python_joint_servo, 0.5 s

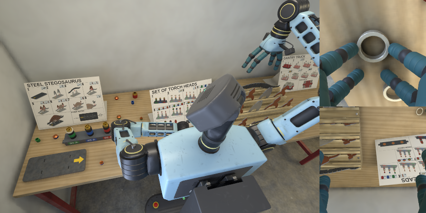R joints 7 139 24 87 144 -115 -72, 328 -343 532, 0 0 -100, 0 100 0, 112, tips 19 -66 131, 19 66 131, -19 66 131, -19 -66 131. L joints 59 17 -96 118 -123 91 88, 259 -16 15, 0 0 -100, 97 -25 0, 34, tips 19 25 131, 19 -24 131, -19 -19 130, -19 18 129. Torso joints 777. Base. Camera -176 232 922, 65 -18 -74, -21 -98 5
right.servo_j([0.128, 2.430, 0.427, 1.510, 2.506, -2.014, -1.264])
right.gripper.move(0.112)
right.move_thumb(0.019, -0.066, 0.131)
right.move_index(0.019, 0.066, 0.131)
right.move_middle(-0.019, 0.066, 0.131)
right.move_ring(-0.019, -0.066, 0.131)
left.servo_j([1.033, 0.289, -1.677, 2.060, -2.150, 1.595, 1.536])
left.gripper.move(0.034)
left.move_thumb(0.019, 0.025, 0.131)
left.move_index(0.019, -0.024, 0.131)
left.move_middle(-0.019, -0.019, 0.130)
left.move_ring(-0.019, 0.018, 0.129)
torso.move(0.777)
base.move(0.000, 0.000, 0.000)

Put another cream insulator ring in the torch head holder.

right.servo_j([0.128, 2.431, 0.428, 1.510, 2.508, -2.015, -1.263])
left.servo_j([1.133, 0.381, -1.564, 2.209, -1.996, 1.685, 1.444])
left.gripper.move(0.019)
left.move_thumb(0.019, 0.021, 0.130)
left.move_index(0.019, -0.018, 0.129)
